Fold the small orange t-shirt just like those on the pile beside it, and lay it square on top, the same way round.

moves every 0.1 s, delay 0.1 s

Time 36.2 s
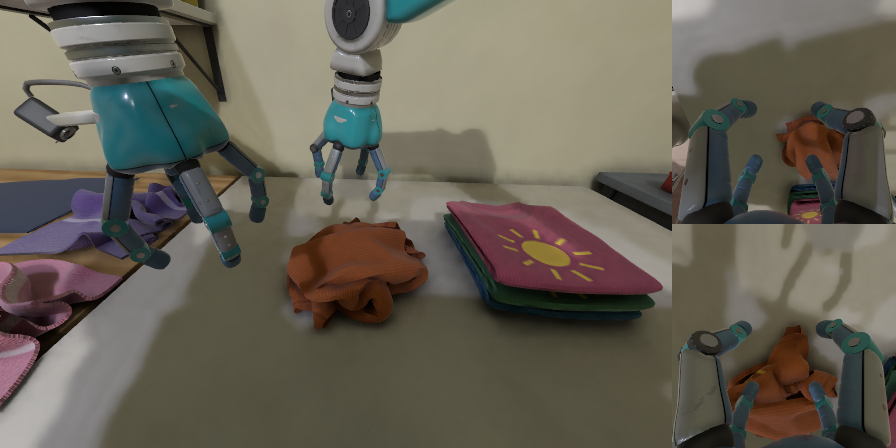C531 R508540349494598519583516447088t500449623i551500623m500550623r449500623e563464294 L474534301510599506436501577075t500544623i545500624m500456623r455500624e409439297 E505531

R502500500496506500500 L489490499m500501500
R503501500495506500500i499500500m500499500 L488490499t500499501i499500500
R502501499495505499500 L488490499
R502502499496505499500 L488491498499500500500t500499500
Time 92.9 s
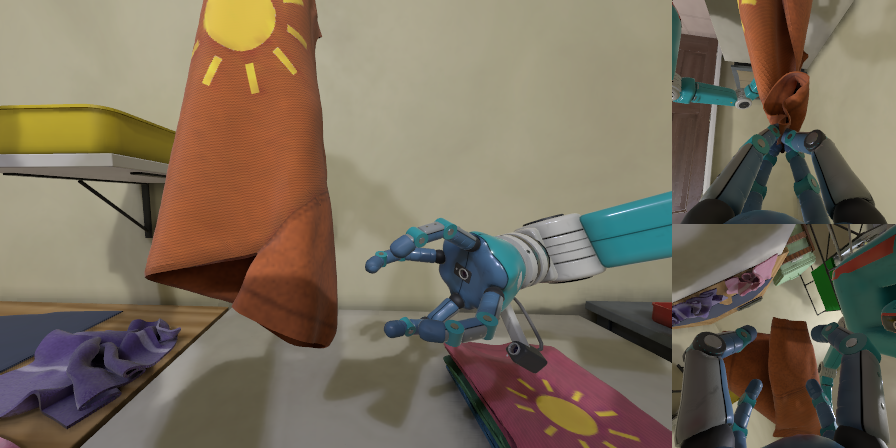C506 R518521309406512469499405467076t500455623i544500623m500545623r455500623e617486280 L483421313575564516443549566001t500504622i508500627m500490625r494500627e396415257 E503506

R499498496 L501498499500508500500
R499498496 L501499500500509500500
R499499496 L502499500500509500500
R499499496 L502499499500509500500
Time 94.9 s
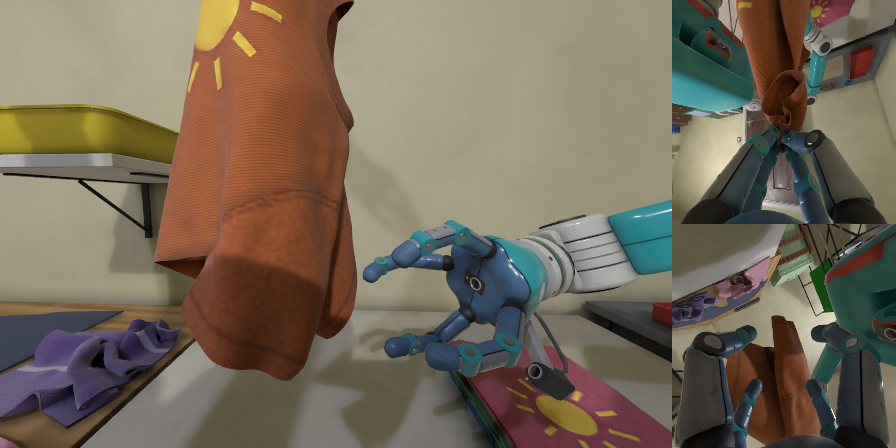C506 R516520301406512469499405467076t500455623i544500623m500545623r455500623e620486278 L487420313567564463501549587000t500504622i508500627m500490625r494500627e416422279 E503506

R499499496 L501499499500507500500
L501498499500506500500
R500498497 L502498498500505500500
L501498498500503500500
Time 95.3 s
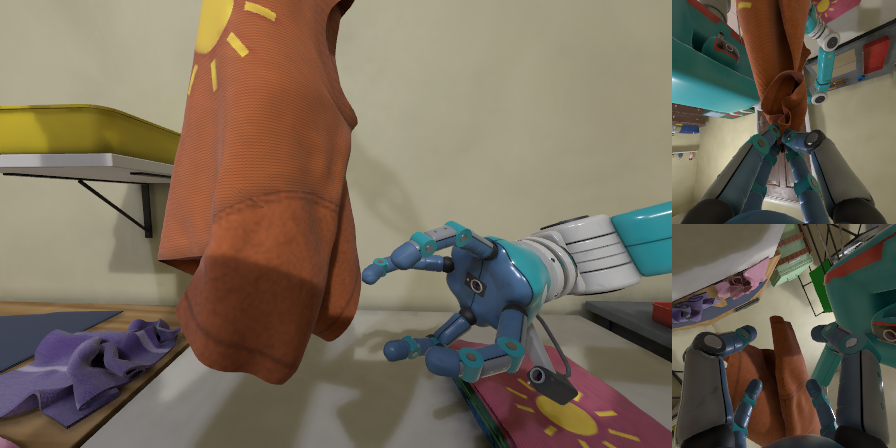C506 R516520300406512469499405467076t500455623i544500623m500545623r455500623e621486278 L487420313563564457509549587000t500504622i508500627m500490625r494500627e422423282 E503506

hold
hold
hold
hold
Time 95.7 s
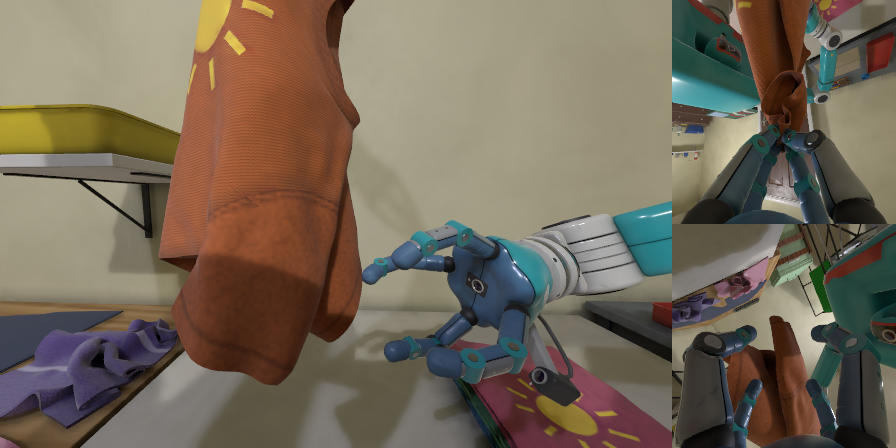C506 R516520299406512469499405467076t500455623i544500623m500545623r455500623e621486277 L488420312562564456511549586000t500504622i508500627m500490625r493500627e424424282 E503506

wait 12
R497500499501499501500
R495501499502499502500
R493501499502499503500
R492501499503499503500 L500499499
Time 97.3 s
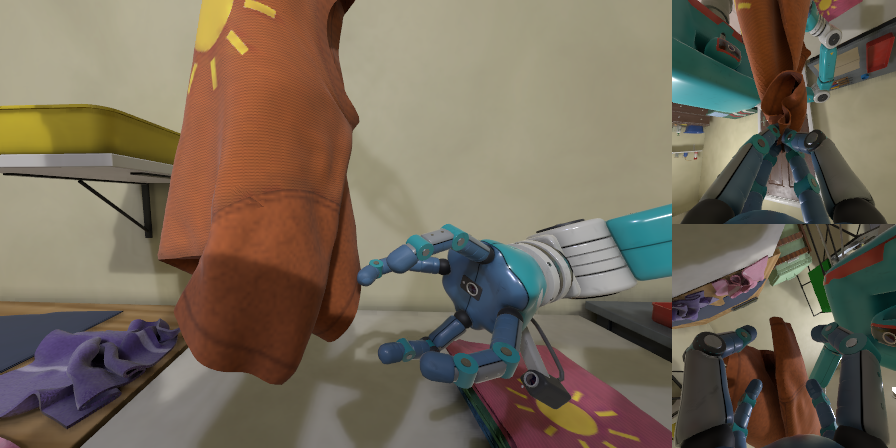C506 R514521299406511469501406466076t500455623i544500623m500545623r455500623e620487278 L487420312562564456511549586000t500504622i508500627m500490625r493500627e424424282 E503506

R491501499503498503500
R490502498503498503500
R489502497504498504500
R488501497504498505500
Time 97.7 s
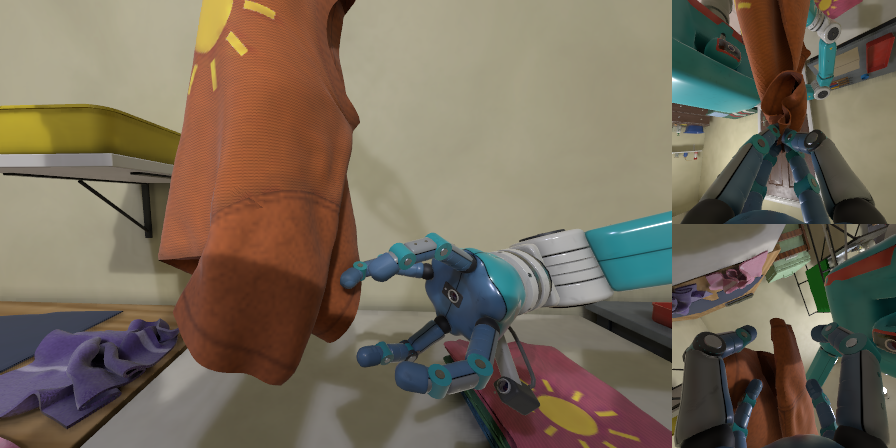C506 R510522299406508466506408462076t500455623i544500623m500545623r455500623e617491280 L488421313562564456511549586000t500504622i508500627m500490625r493500627e424424282 E503506

R487501496504498504500
R486501496504498504500
R486500496503499504500
R486499496502499503500
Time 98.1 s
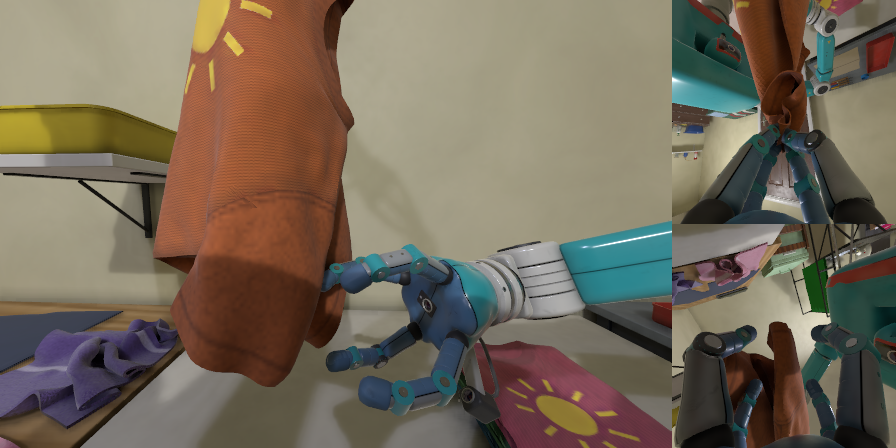C506 R504523298407503464514411457076t500455623i544500623m500545623r455500623e613496282 L488421312562564456511549586000t500504622i508500627m500490625r493500627e424424282 E503506

R486499495
R486499494501500500500
R487499493
R488499493
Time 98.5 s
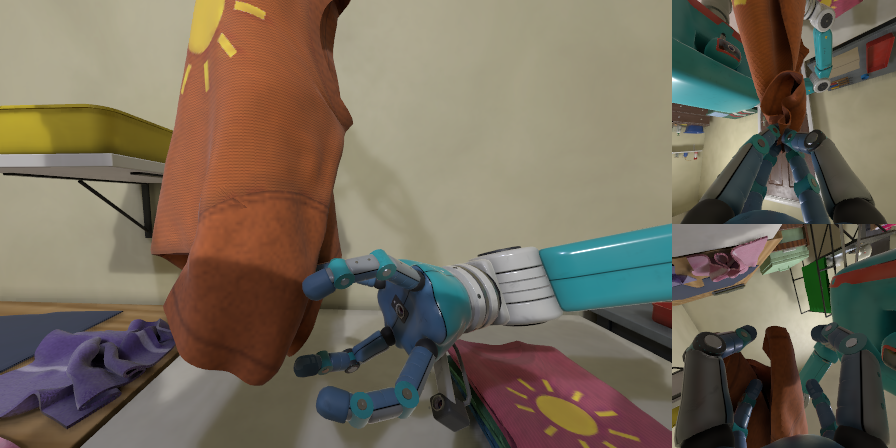C506 R498523296407502463515412455076t500455623i544500623m500545623r455500623e609499284 L488421312562564456511549586000t500504622i508500627m500490625r493500628e424424282 E503506

R489499493
R491499495
R495499497
hold
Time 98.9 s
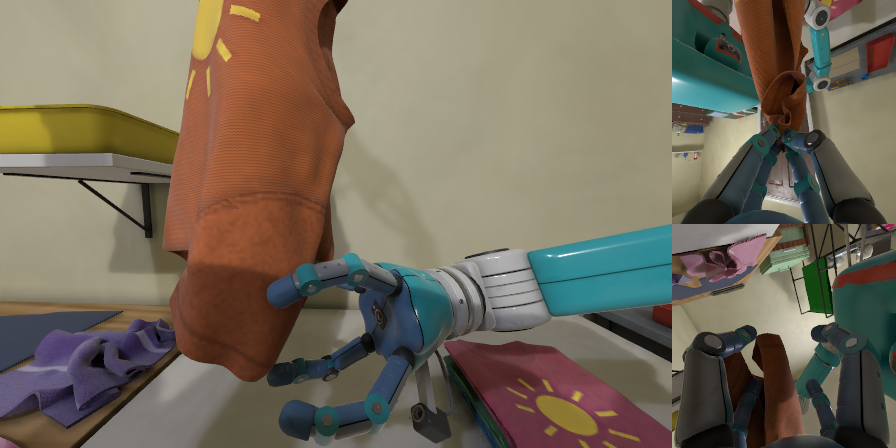C506 R494523294407502463515412455076t500455623i544500623m500545623r455500623e606500285 L488421312562564456511549586000t500504622i508500627m500490625r493500628e424424282 E503506

R500498499
hold
hold
R500499499
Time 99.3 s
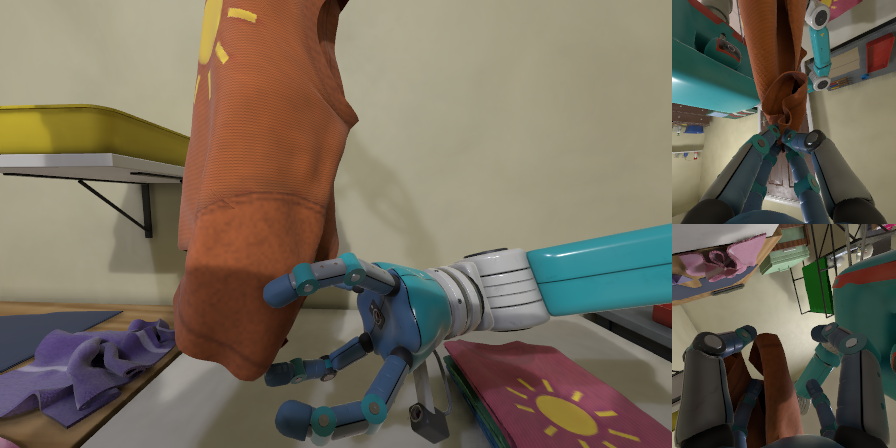C506 R494523294407502463515412455076t500455623i544500623m500545623r455500623e606500285 L488421312562564456511549586000t500504622i508500627m500490625r493500628e424424282 E503506

Rt500503500i497500500m500497500r503500500
Rt500505500i495500500m500495500r505500500
Rm500495500
Rt500505500i495500500m500495500r505500500
Rt500505500i495500500m500495500r505500500
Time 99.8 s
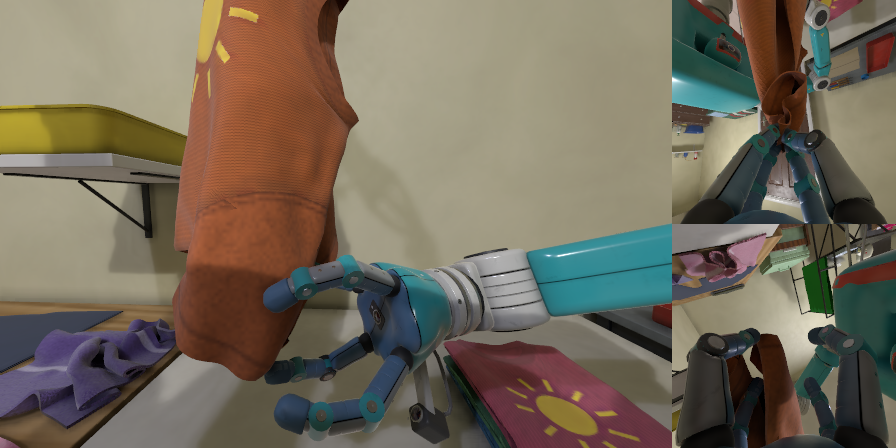C506 R494523294407503463515412455068t500460623i540500623m500541623r459500623e606500285 L488421312562564456511549586000t500504622i508500627m500490625r493500628e424424282 E503506

Rt500505500i495500500m500495500r505500500
Rt500505500i495500500m500495500r505500500
Rt500505500i495500500m500495500r505500500
Rt500505500i495500500m500495500r505500500
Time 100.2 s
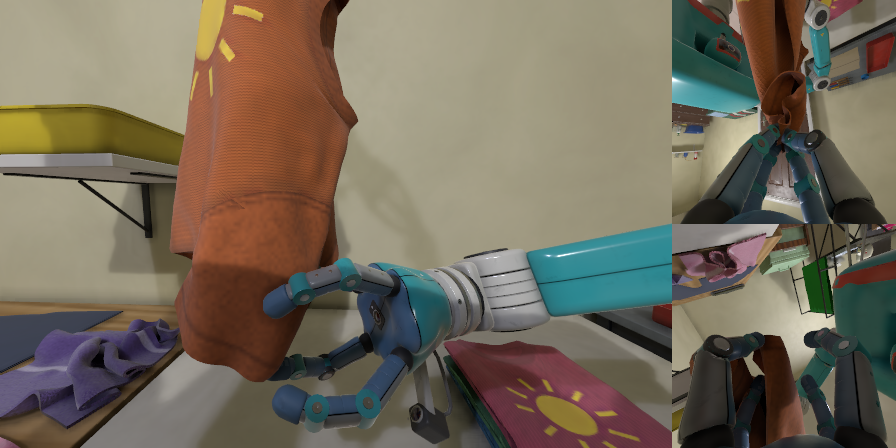C506 R494523294407502463515412455056t500466623i535500623m500535623r465500623e606500285 L488421312562564456511549586000t500504622i508500627m500490625r493500628e424424282 E503506

Rt500504500i495500500m500495500r505500500
Rt500504500i495500500m500495500r505500500
Rt500504500i495500500m500495500r504500500
Rt500504500i495500500m500495500r504500500
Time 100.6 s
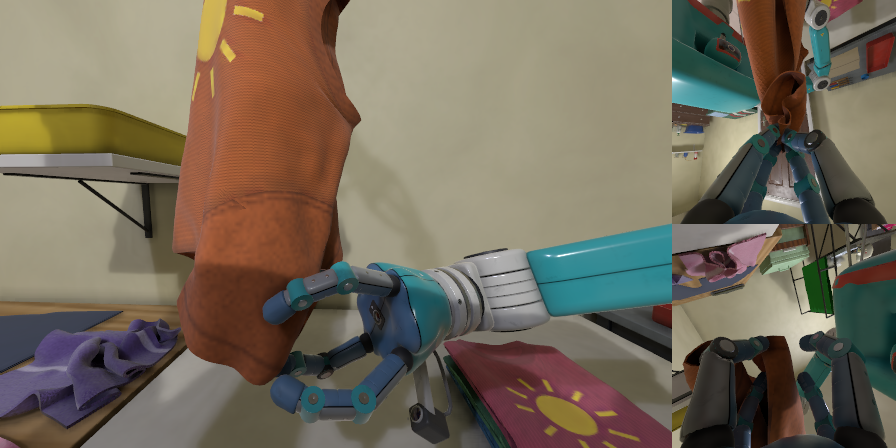C506 R494523294407502463515412455045t500471623i529500623m500530623r471500623e606500285 L488421312562564456511549586000t500504622i508500627m500490625r493500628e424424282 E503506

Rt500504500i495500500m500495500r504500500
Rt500504500i495500500m500495500r504500500
Rt500504500i495500500m500494500r504500500
Rt500504500i495500500m500494500r504500500
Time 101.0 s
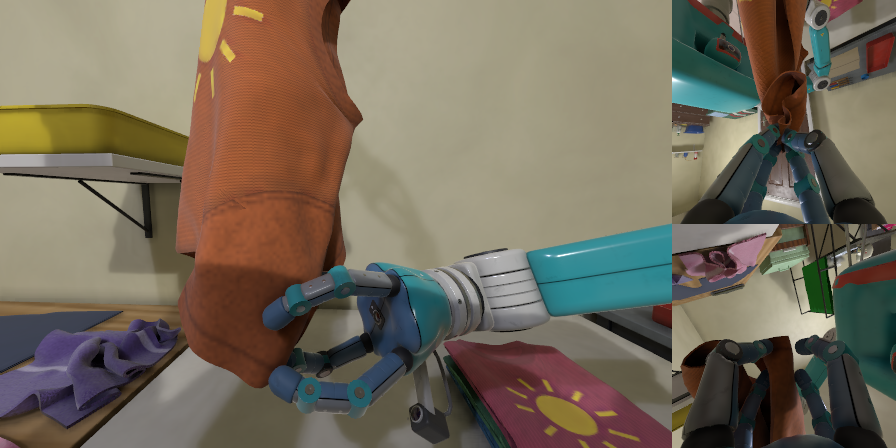C506 R494523294407502463515412455035t500476623i524500623m500524623r475500623e606500285 L488421312562564456511549586000t500504622i508500627m500490625r493500628e424424282 E503506

Rt500504500i495500500m500494500r505500500
Rt500504500i495500500m500494500
Rt500504500i495500500m500494500r505500500
Rt500504500i495500500m500494499r505500500
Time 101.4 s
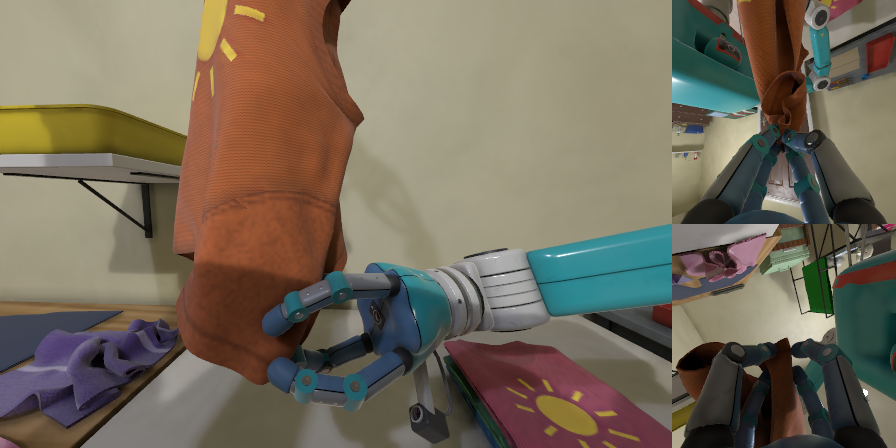C506 R494523294407502463515412455023t500481623i518500623m500517624r480500623e606500285 L488421312562564456511549586000t500504622i508500627m500490625r493500628e424424282 E503506

Rt500504500i495500500m500494499r505500500
Rt500504500i495500500m500494500r505500500
Rt500504500i495500500r505500500
Rt500504500i495500500m500495500r505500500
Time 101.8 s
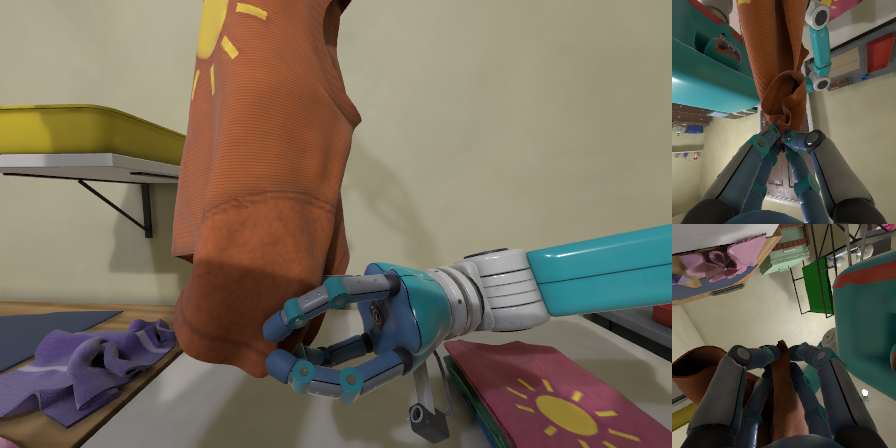C506 R494523294407502463515412455012t500486623i513500623m500511623r485500623e606500285 L488421312562564456511549586000t500504622i508500627m500490625r493500628e424424282 E503506

Rt500504500i494500500m500494500r505500500
Rt500505500i494500500m500494500r505500500
Rt500505500i494500500m500493501r506500500
Rt500506500i492500501m500491500r507500499
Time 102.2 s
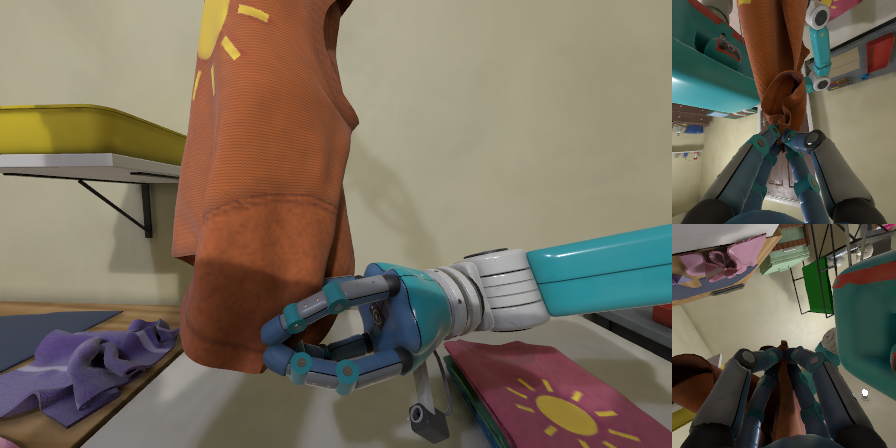C506 R494523294407502463515412455005t500489624i509500625m500508625r488500624e606500285 L488421312562564456511549586000t500504622i508500627m500490625r493500628e424424282 E503506

Rt500507499i490500500m500490499r509500498
Ri489500498r511500500
Rt500506497m500492497r512500499
Rt500516491i475500487m500475487r522500486
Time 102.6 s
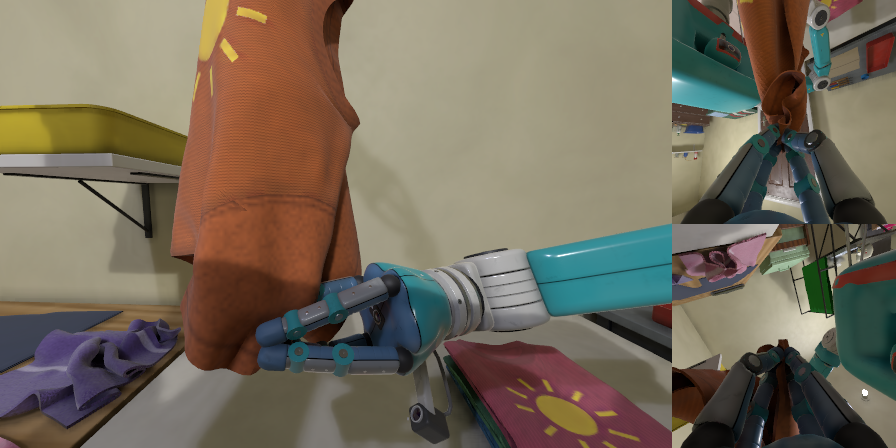C506 R494523294407502463515412455005t500490626i508500628m500508628r489500628e606500285 L488421312562564456511549586000t500504622i508500627m500490625r493500628e424424282 E503506

Rt500526483i460500473m500459472r535500470
Rt500532475i451500457m500450456r542500455
Rm500452457r542500458
hold
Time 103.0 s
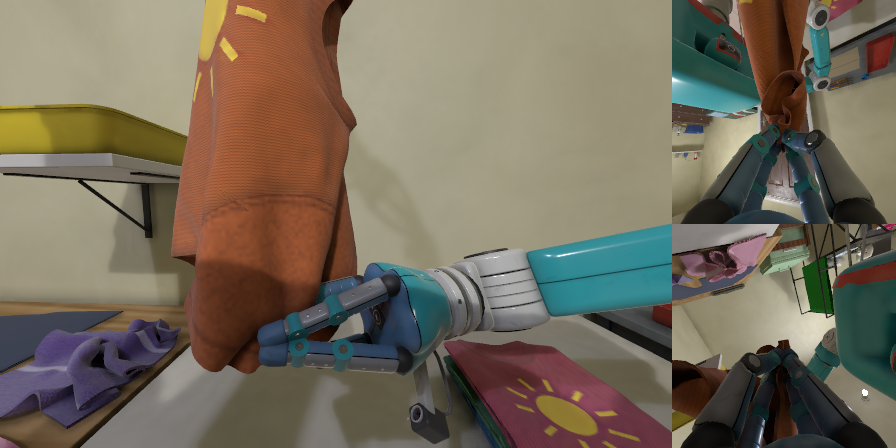C506 R494523294407502463515412455000t500492625i506500628m500505627r490500627e606500285 L488421312562564456511549586000t500504622i508500627m500490625r493500628e424424282 E503506

Rm500453458
hold
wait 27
R505498500501501498500 L498498499501499501500
R510496500503501497500 L496498499502498501500
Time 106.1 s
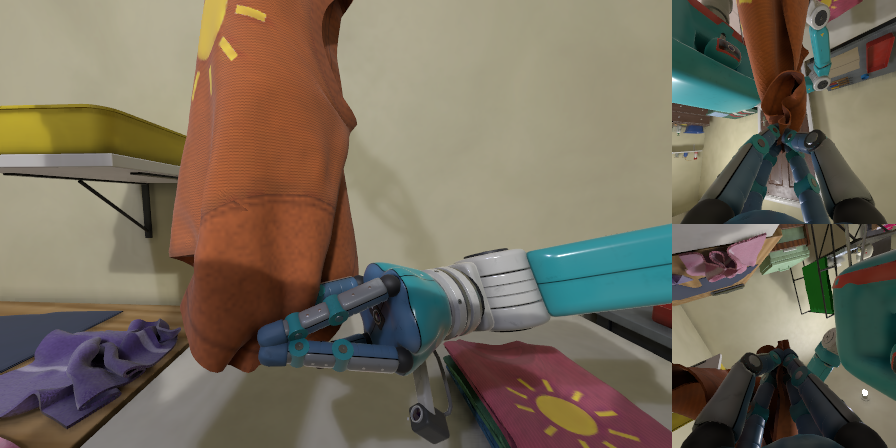C506 R494523294407502463515412455000t500492625i506500628m500505627r490500627e606500285 L488421312562564456511549586000t500504622i508500627m500490625r493500628e424424282 E503506

R512495500504501496500 L495498499503498501500
R512495501504502496500 L495499500503498501500
R513495502504502495500 L495499501503497502500
R514495502504502495500 L494499500503496502500
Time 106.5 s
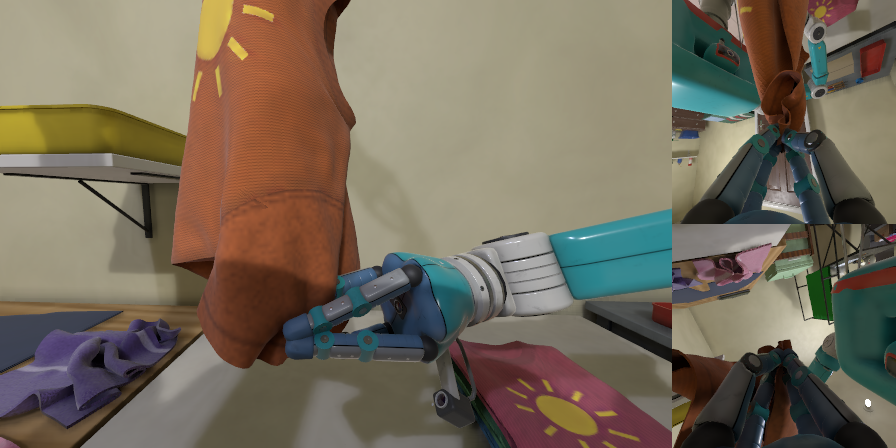C506 R498522294406509466509414450000t500492625i506500628m500505627r490500627e611494284 L486421313563567460507546588000t500504622i508500627m500490625r493500628e421423281 E503506

R514494501504503495500 L494500500503496502500
R515493501504503494500 L493501500503497502500
R516492502505502494500 L494500501504497501500
R516492503506502494500 L494500501504496502500
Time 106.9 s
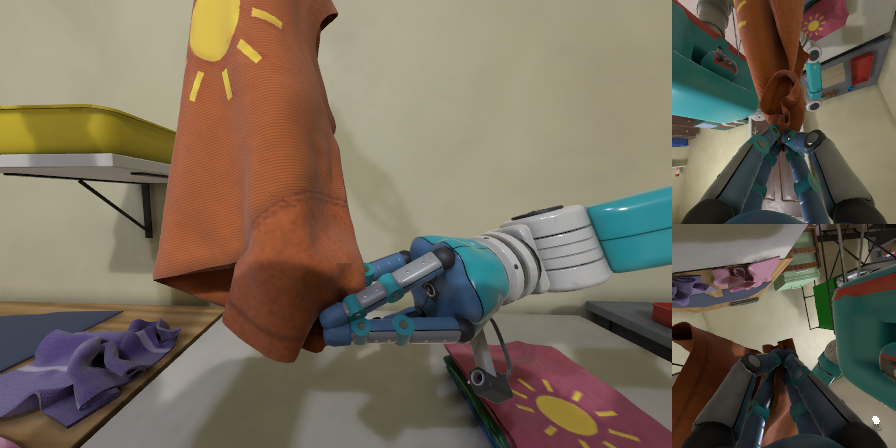C506 R505520295406519471500416445000t500492625i506500628m500505627r490500627e616486281 L483421314563570467501542591000t500504622i508500627m500490625r493500628e418422279 E503506

R516492503505503494500 L493501501504496502500
R517491503505503494500 L493502501504496502500
R517491503506503493500e508472491 L493502501504495502500
R516490503506503493500 L493502501504495502500
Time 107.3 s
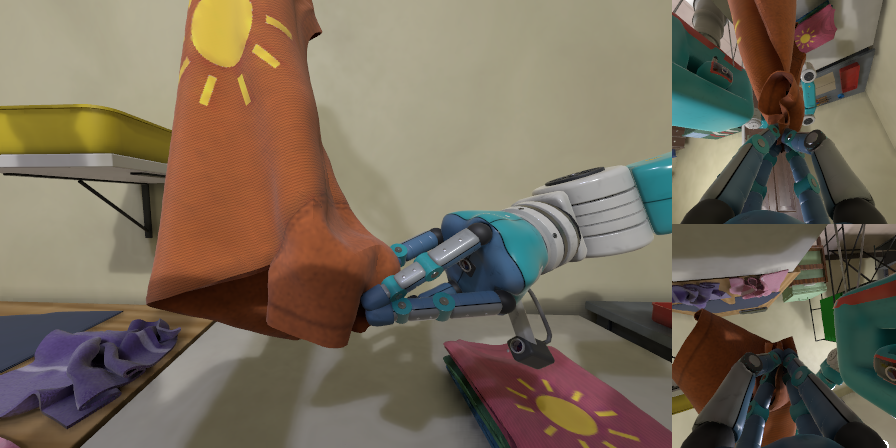C506 R512518297408530476490421439000t500492625i506500628m500505627r490500627e621477277 L480423315562574475495536593000t500504622i508500627m500490625r493500628e414420276 E503506

R517489503506503493500 L492502501504495502500
R517489504506503492500 L493504501504495503500
R517488505506504492500 L493504501505495503500
R517487504506504492500 L492504502505495502500
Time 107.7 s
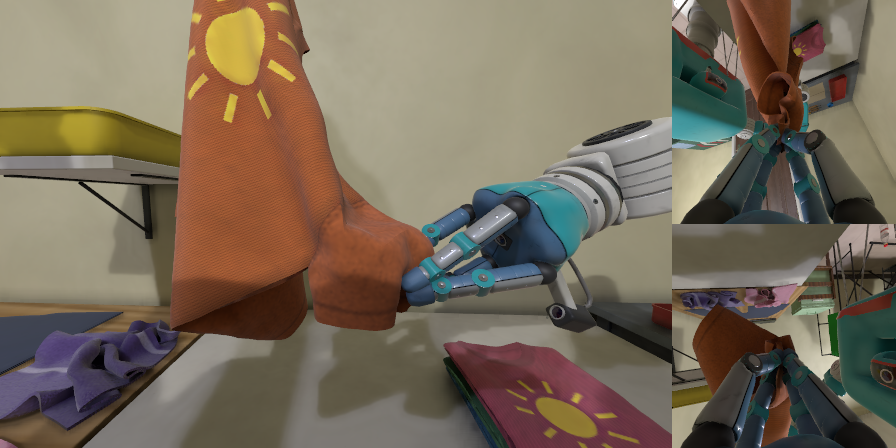C506 R520514299411542484479429433000t500492625i506500628m500505627r490500627e624465272 L477425317561577484486530594000t500504622i508500627m500490625r493500628e409420273 E503506

R517487504507503492500 L492503501505495502500
R516487505507503492500 L493504502505495503500
R516486505507504492500 L493505502505495503500
R515486505507504492500 L493505502505495502500
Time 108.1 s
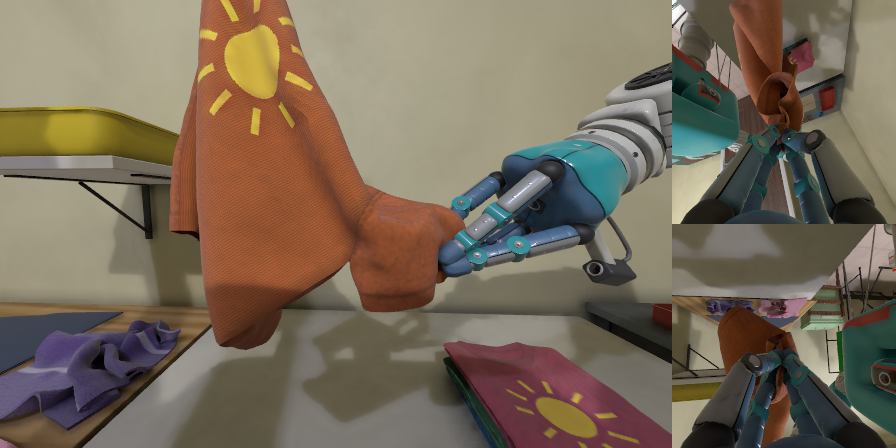C506 R527510302416554493467439428000t500492624i506500628m500505627r490500627e627454266 L474428318559580495478522595000t500504622i508500627m500490625r493500628e404419270 E503506

R514486505506503492500 L493505502505495502500
R514485506506503492500 L493506502505494502500
R514485506507504492500 L494506502505494503500
R514484505507504492500 L493506502505495503500
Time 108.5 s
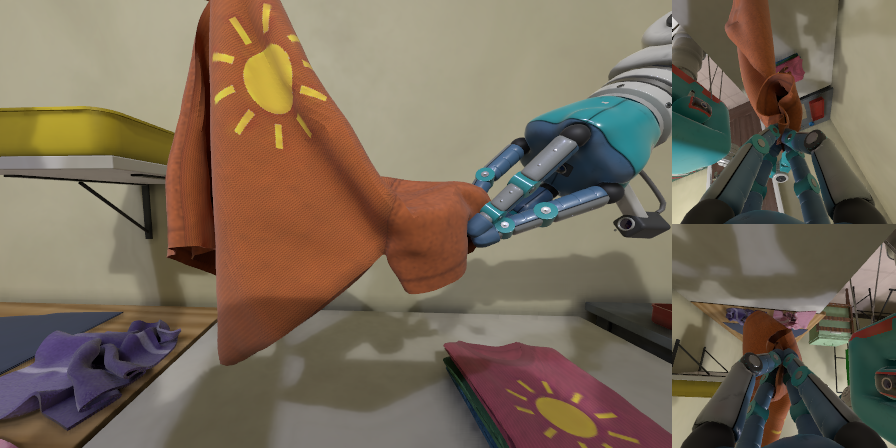C506 R534504305423564503456451425000t500492624i506500628m500505627r490500627e627445259 L471431320557582506470515594000t500504622i508500627m500490625r493500628e400419266 E503506

R513483505507504492500 L494507502505495502500
R512483507507504492500 L494508502505494502500
R512483507507503492500 L493509502505494503500
R512482507507503492500 L494509502505495503500
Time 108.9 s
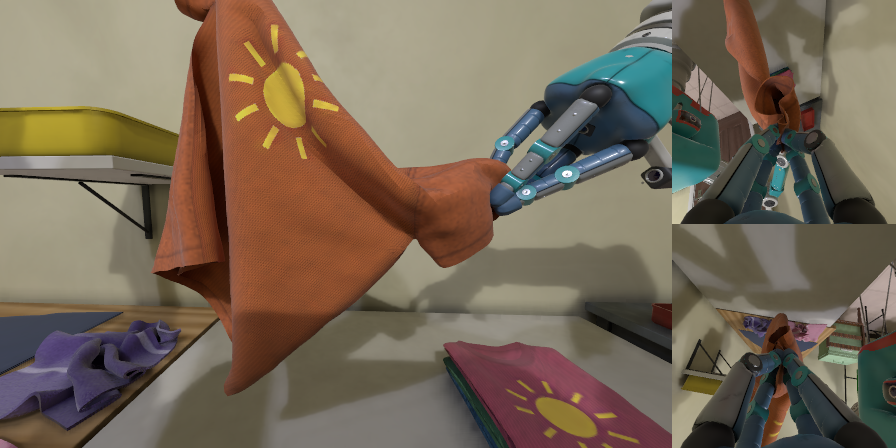C506 R540498308432571515446465424000t500492624i506500628m500505627r490500627e626437252 L468435322552584516461506592000t500504622i508500627m500490625r493500628e396419263 E503506

R512481507506504492500 L495510503504495502500e495500492
R511481507506504492500 L494510503504495502500
R510481507507503492500 L494511503505495503500
R510480507507503492500 L495511503505495503500
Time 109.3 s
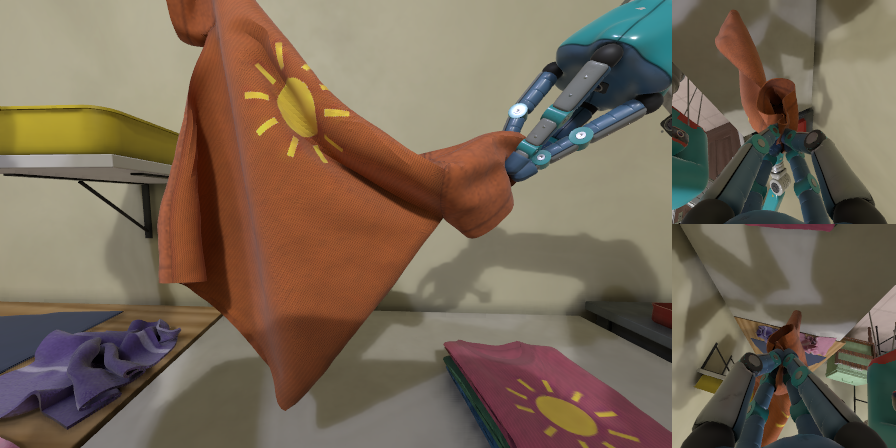C506 R545490311442577526439479424000t500492624i506500628m500505627r490500627e625430247 L465439323548584526454499589000t500504622i508500627m500490625r493500628e393419260 E503506

R510480507506504493500e499494492 L495512502504495502500
R509480506506504493500e499496494 L495512502504495502500
R508481506506503493500e499497495 L496512503504495502500
R507481507506503493500e499497497 L496511502504496502500
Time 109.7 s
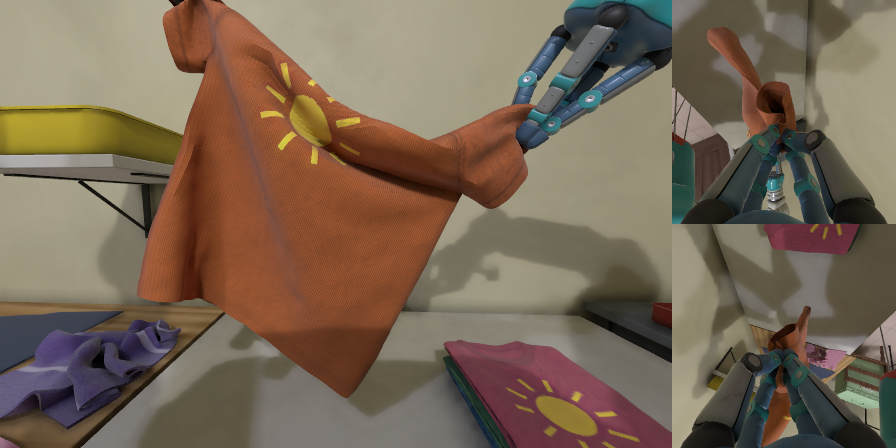C506 R550482314453580536433493426000t500492624i506500628m500505627r490500627e624427243 L463445325542584535448491585000t500504622i508500627m500490625r493500627e390420258 E503506

R508481507505503494500 L496511502504496502500
R507481506505503494500 L496511503504496502500
R506482506505502494500 L496512502504496502500
R505483506505502494500e498499500 L496511502504496502500
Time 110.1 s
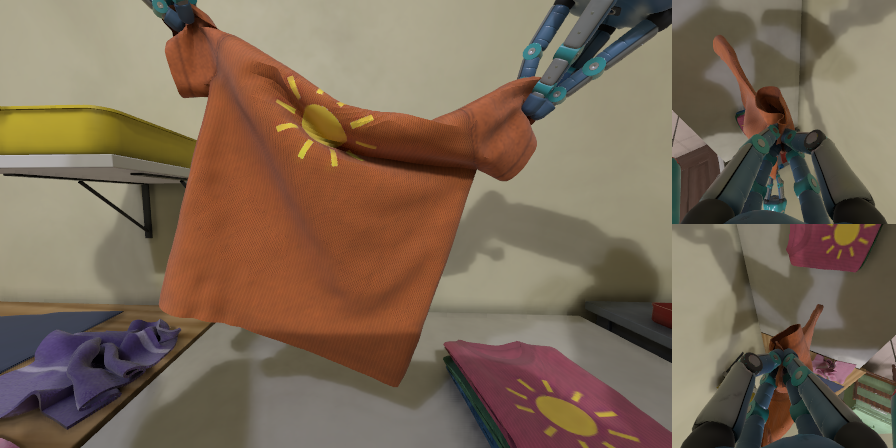C506 R554474318462582544430506429000t500492624i506500628m500505627r490500626e623425241 L461451327538583542443485581000t500504622i508500627m500490625r493500627e388420256 E503506

R505483506505503495500e498499501 L497510502503496502500
R505484506505503495500 L498510502503497502500
R504483505505502495500 L498509501503497502500e497504502
R504485504504502495500 L497509501503497501500e496506503
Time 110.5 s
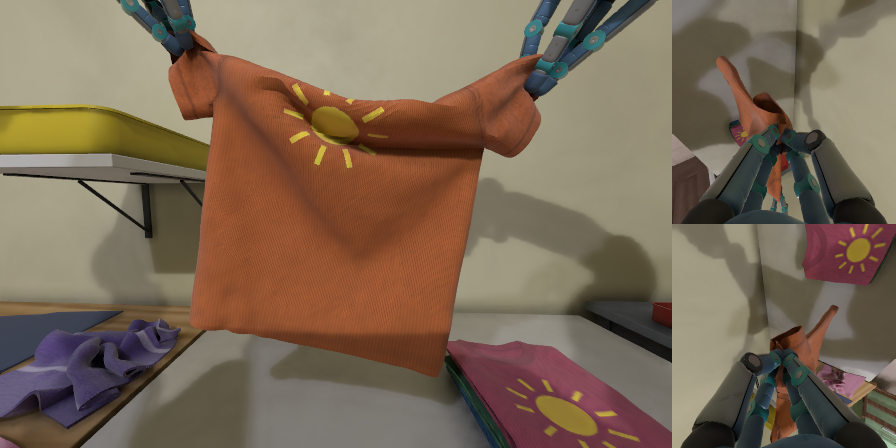C506 R556467321471581551428516433000t500492624i506500628m500505627r490500626e621424241 L460456328533581548439479577000t500504622i508500627m500490625r493500627e388420255 E503506

R503486505503502496500 L497508502503497501500
R503487504503502496500 L498507502502497501500
R502492502 L499503500
L500501499501500501500
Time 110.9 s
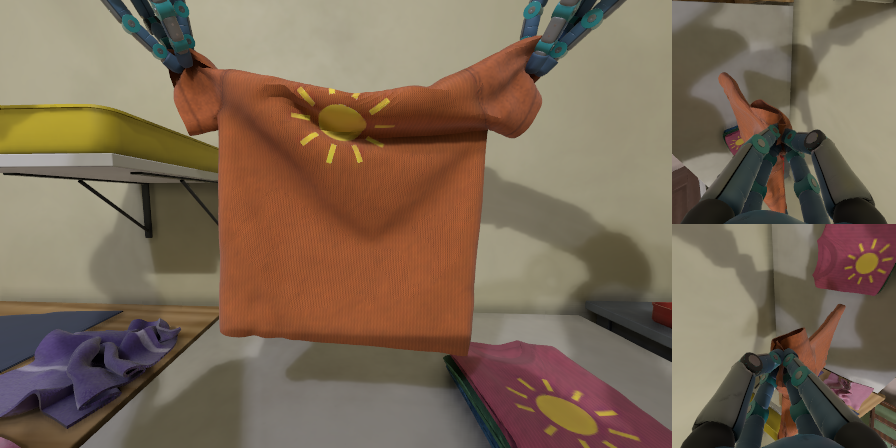C506 R558461323478580555427524436000t500492624i506500628m500505627r490500626e619421241 L459460329529580553436475573000t500504622i508500627m500490625r493500627e387421256 E503506

L500499499
L500498499500500500500
hold
hold
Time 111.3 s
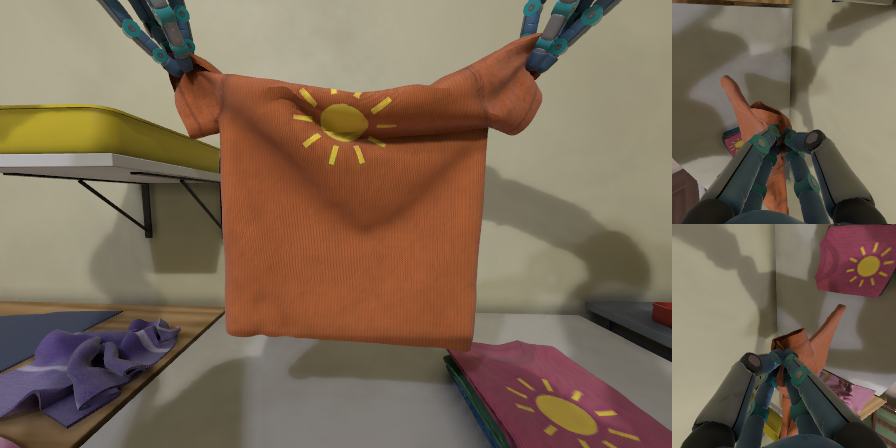C506 R558461323478580556427525436000t500492624i506500628m500505627r490500626e619421241 L459460329529580553436474573000t500504622i508500627m500490625r493500627e387421256 E503506

R500498499 E498496
E492485
E487475
E488477
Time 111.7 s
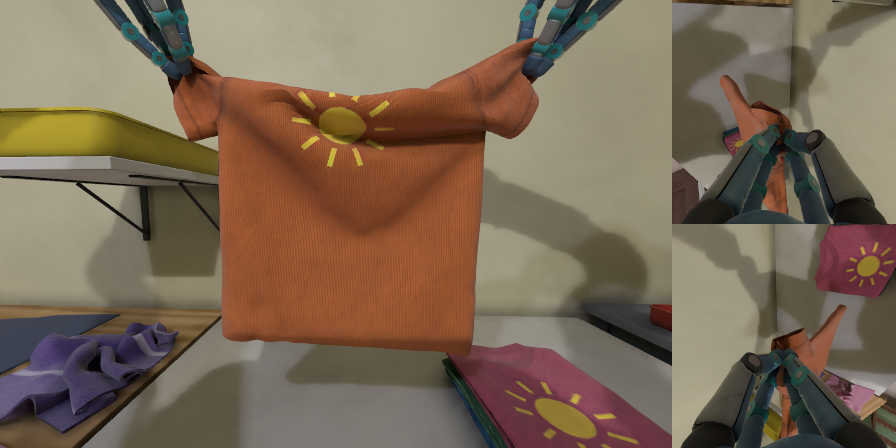C505 R557461324478580556428525435000t500492624i506500628m500505627r490500626e619421242 L458460329528580553436475572000t500504622i508500627m500490625r493500627e386422255 E502505

L500499499
hold
hold
hold
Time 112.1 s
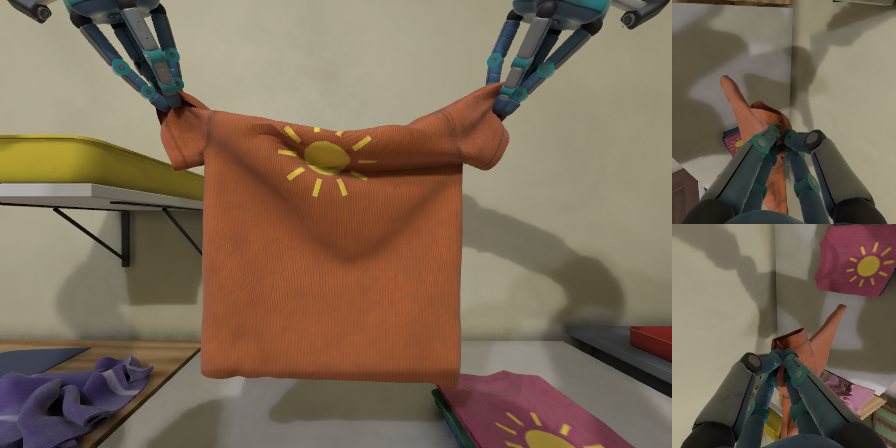C500 R553462327476580555431525432000t500492624i506500628m500505627r490500626e618423247 L454462328526580554433475569000t500504622i508500627m500490625r493500627e385423250 E500500

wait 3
L499498499
R501499499 L498499499
R502499499 L496499499
R502499499 L496499499
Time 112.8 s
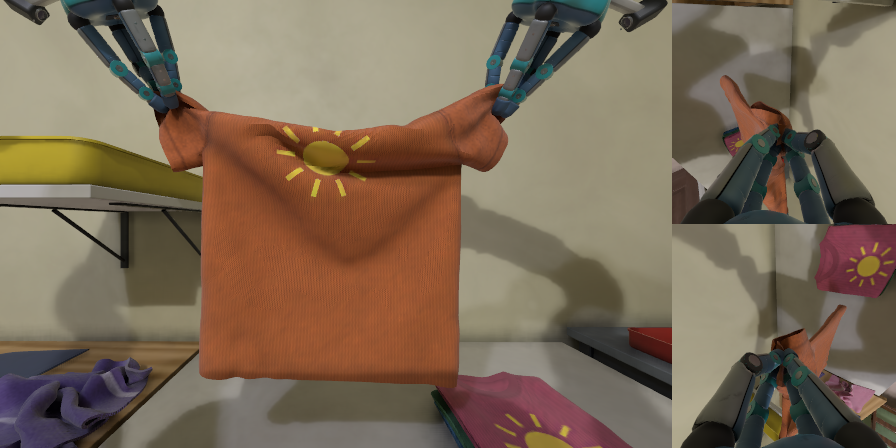C500 R553463327475580555431525432000t500492624i506500628m500505627r490500626e618423247 L453462327526580554433475569000t500504622i508500627m500490625r493500627e385424250 E500500

R502499499 L496499499
R503498499 L495499500
R503498499 L495498500
R503498499 L495498499
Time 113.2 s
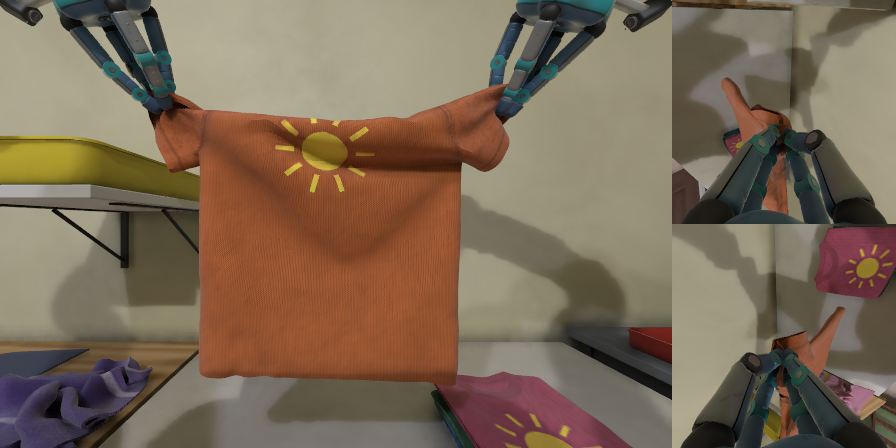C500 R555463327476580555431525432000t500492624i506500628m500505627r490500626e619423247 L451462328526580554433475569000t500504622i508500627m500490625r493500627e384425250 E500500

R503499499 L495498499
R502499499 L494499499
R502498499e504505502 L494499499
R503498499e506507503 L495499499
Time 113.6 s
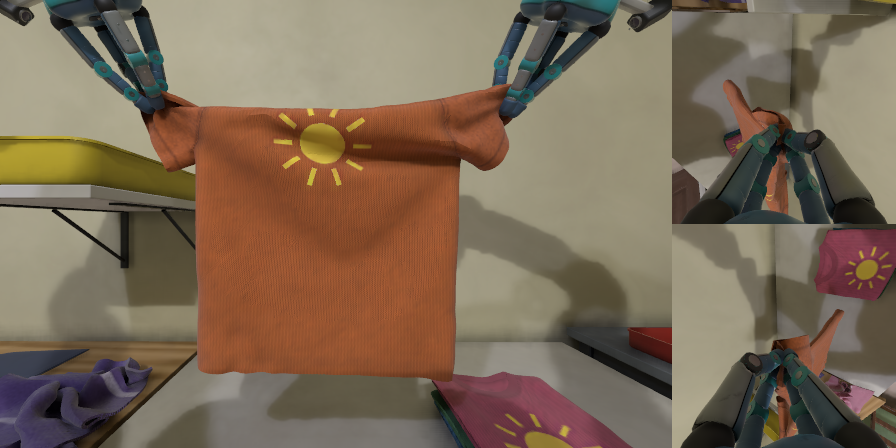C500 R556463327476580555431525432000t500492624i506500628m500505627r490500626e620424247 L448462328526580554433475569000t500504622i508500627m500490625r493500627e382426249 E500500

L496498499
R502499499 L496498499
R502499499 L496499499
L496499499
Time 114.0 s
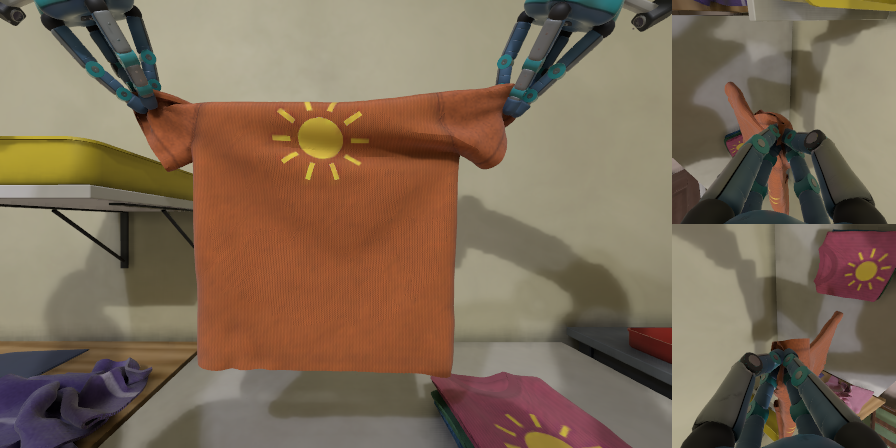C500 R557463327475580555431525432000t500492624i506500628m500505627r490500626e621426247 L447462328526580554433475569000t500504622i508500627m500490625r493500627e381427248 E500500

hold
R501498499
hold
hold
hold
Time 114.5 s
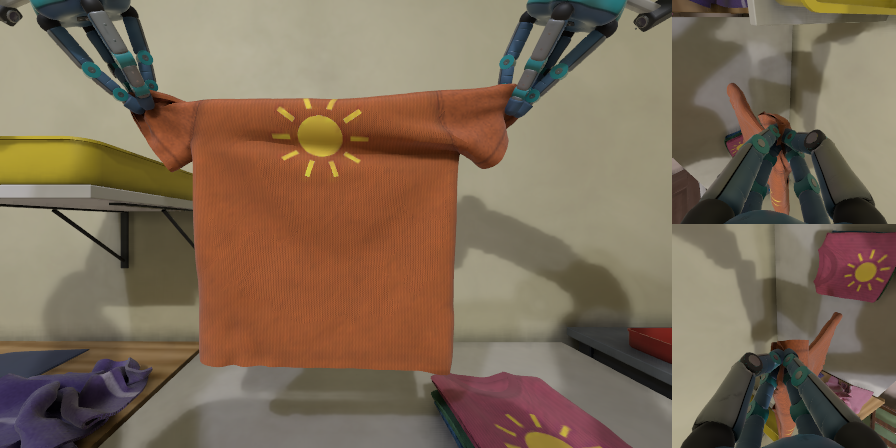C500 R557463327475580555431525432000t500492624i506500628m500505627r490500626e622426247 L446463328526580554433475569000t500504622i508500627m500490625r493500627e380427248 E500500

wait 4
R499499502 L499499502501501503500
R498499504 L499499504502503505500
R498499505 L499499505503504507500
R497500505 L498499505503505508500
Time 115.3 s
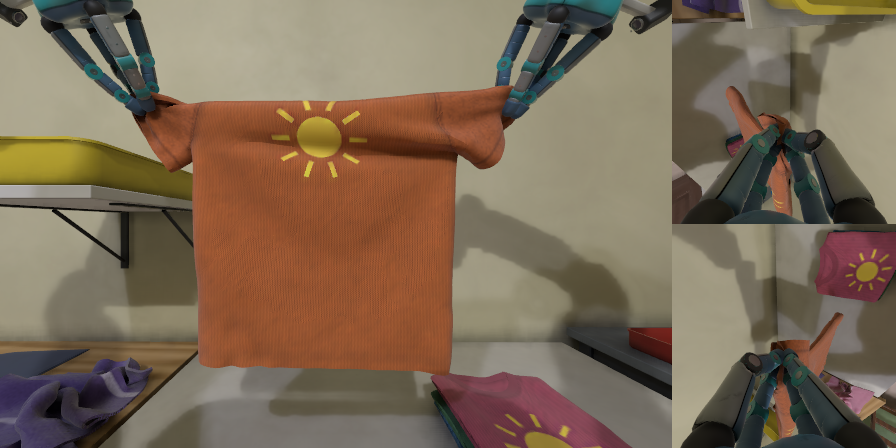C500 R557463328475580555431525432000t500492624i506500628m500505627r490500626e621426248 L446463329524580555435471570000t500504622i508500627m500490625r493500627e381427249 E500500

R497500505 L498500506503505508500
R497500506 L498500507504505508500
R497501507 L498501507504505509500
R497501507 L498501508504506510500
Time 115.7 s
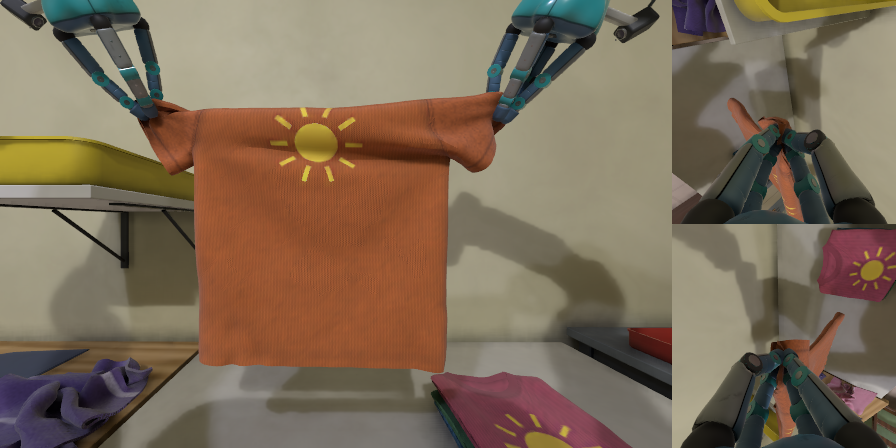C500 R555463330476580555431525432000t500492624i506500628m500505627r490500626e619425250 L445463332518580557445460573000t500504622i508500627m500490625r493500627e383426250 E500500

R497501507 L498502509504506510500
R496502508 L498502509504506510500
R496503509 L498503509505507511500
R497504509 L497504510505507512500e507496504
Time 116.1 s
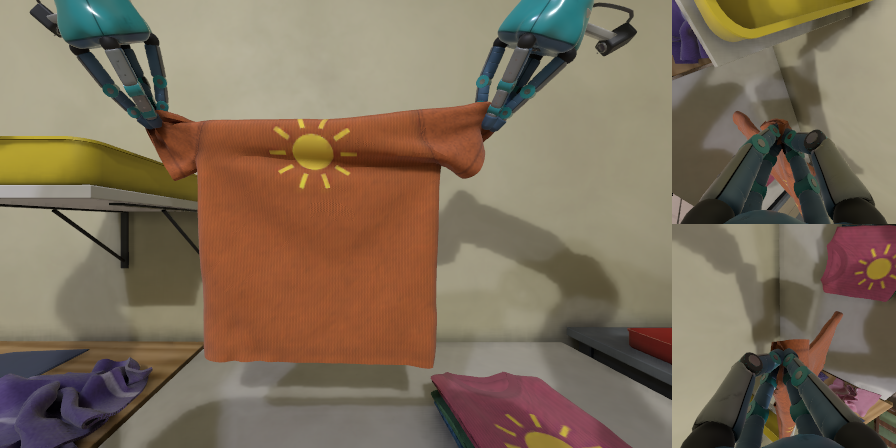C500 R554465334475580555431525432000t500492624i506500628m500505627r490500626e617425253 L444464336512579561458448575000t500503622i508500627m500490625r494500627e385425253 E500500

R497504509 L497504511504507512500
R497504509 L498503511505507512500
R496504510 L498505511505507512500
R496505510 L498506512505507513500
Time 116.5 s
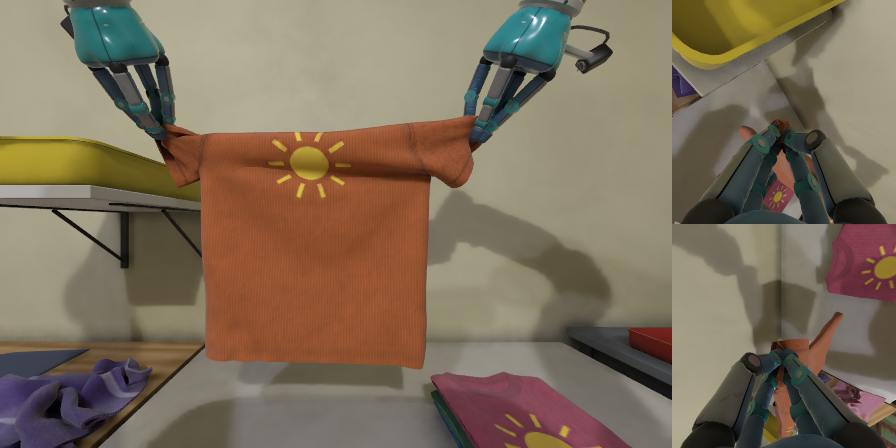C500 R552467339476580555431525432000t500492624i506500628m500505627r490500626e615426257 L443467341505575566477437574000t500503622i508500627m500490625r494500627e388424255 E500500

R497506510 L498505513505508513500
R498505511501500500500 L498505513505508512500
R497506511503499499500 L497506513504506510500
R497506511504499497500 L497507513503504507500
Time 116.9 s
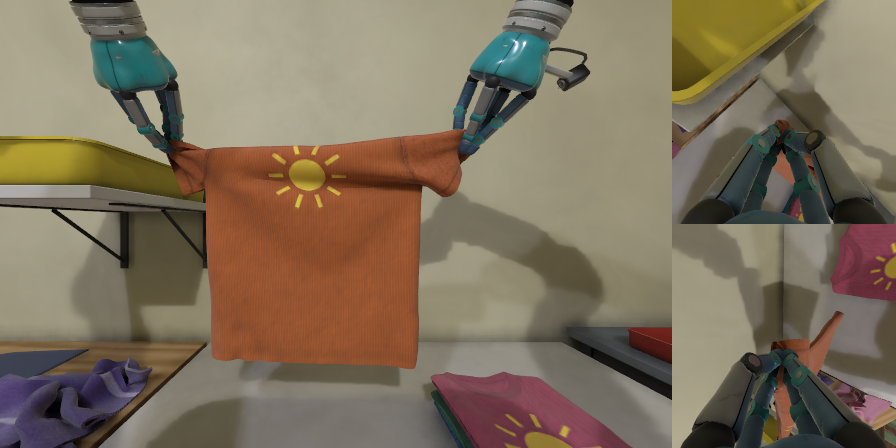C500 R551470344476580555431525432000t500492624i506500628m500505627r490500626e612426261 L442470347499571571498429571000t500503622i508500627m500490625r494500627e391424259 E500500

R497507511505499496500 L498508513502503506500
R497509510505499497500 L498508514502503505500
R498510510505499497500 L498509514502503505500
R498510511505499497500 L498510514502503505500e507502509
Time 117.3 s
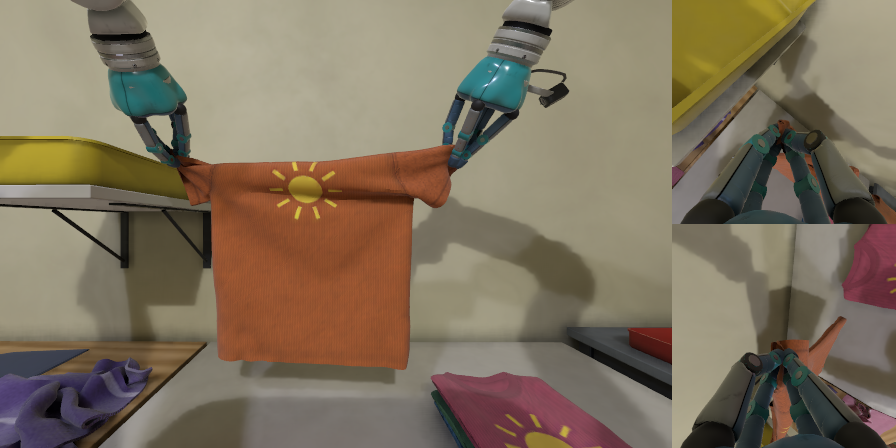C500 R550474349478577559433533433000t500492624i506500628m500505627r490500626e609427264 L441474354496568573509427568000t500503622i508500627m500490625r494500627e393425263 E500500

R497510511505498497500e491499506 L498510514503503505500
R498511510504499497500 L498511513503503505500
R498511509504499497500 L498511513502503505500
R498511509504499497500 L498511513502503505500
